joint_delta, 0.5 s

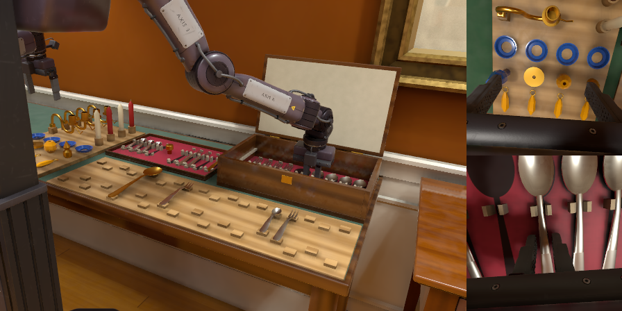R joints 22 21 33 43 -21 -65 -19, 485 -535 28, 12 0 -99, 1 -100 0, 20. L joints -27 -4 18 131 37 -97 -53, 295 361 205, 14 5 -99, 3 -100 -5, 110. Torso joints 918. Base. Camera -552 -771 495, 84 41 -36, 45 -89 5

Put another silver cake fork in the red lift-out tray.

R411434596739415391532510 L499499501501500500499500 B500500500
